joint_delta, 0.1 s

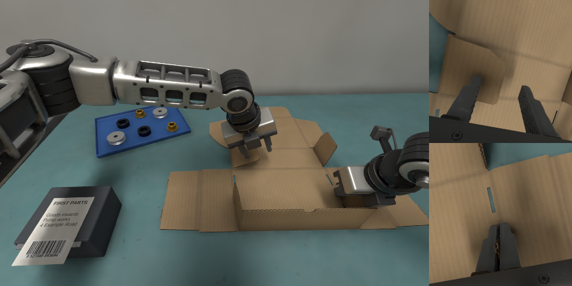R joints 78 60 -90 121 -119 69 -127, 443 -212 18, 38 9 -92, 22 -98 0, 2. L joints 91 22 -100 92 79 -58 92, 508 -10 48, 29 -30 -91, 24 -90 38, 50. Torso joints 307. Base. Head 12 42. Camera 120 18 407, 73 16 -67, 21 -98 0

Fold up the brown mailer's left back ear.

R494493494492498500502498 L488474489473490499502499 B500500500
